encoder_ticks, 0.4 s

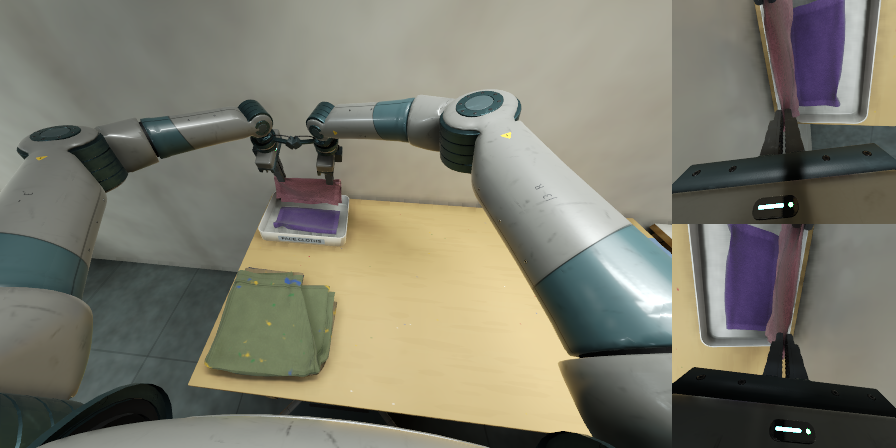R joints 97 -3 -111 60 -92 67 -23, 777 87 981, 34 0 -94, 94 -1 34, 6. L joints 89 38 -95 83 75 -71 -42, 780 263 980, 34 -1 -94, -94 1 -34, 5. Torso joints 748. Base. Head 5 48. Camera 136 9 1471, 66 6 -75, 9 -100 0
3151,2009,789,2735,1000,2805,1789,6,3065,2482,972,2998,2904,1241,1567,5,748,0,0,2048,2106,2594

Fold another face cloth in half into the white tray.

3124,2004,753,2742,965,2758,1825,6,3037,2484,943,3005,2864,1295,1595,6,750,0,0,2048,2106,2594
